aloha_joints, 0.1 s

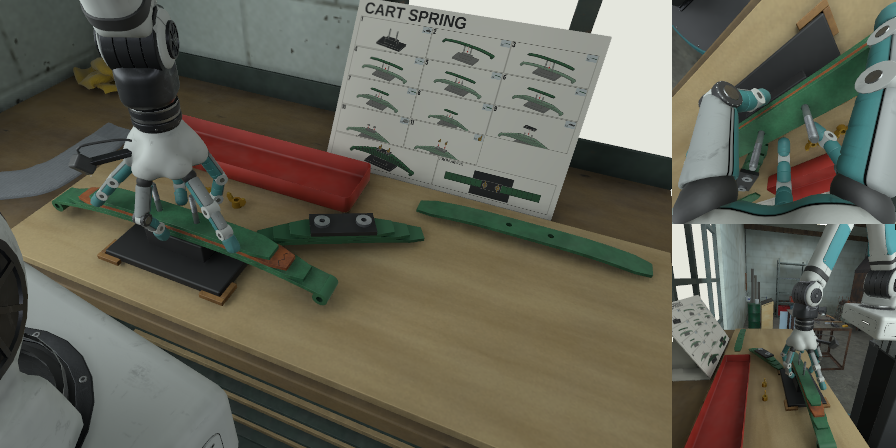R joints -33 28 125 0 27 25, 410 228 84, -1 0 -100, 99 14 -1, 63, tips 0 -39 147, 113 -37 129, 23 32 146, -23 32 146, -113 -37 129. Torso joints 766. Base. Camera 62 -237 546, 65 38 -66, 52 -85 2
[-0.575, 0.483, 2.184, 0.003, 0.480, 0.433, 0.40, 0.000, -0.039, 0.147, 0.113, -0.037, 0.129, 0.023, 0.032, 0.146, -0.023, 0.032, 0.146, -0.113, -0.037, 0.129, 0.766, 0.000, 0.000, 0.000]

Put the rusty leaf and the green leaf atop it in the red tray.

[-0.577, 0.483, 2.190, -0.005, 0.467, 0.442, 0.34, 0.000, -0.034, 0.147, 0.113, -0.037, 0.129, 0.020, 0.029, 0.146, -0.020, 0.029, 0.146, -0.113, -0.037, 0.129, 0.766, 0.000, 0.000, 0.000]
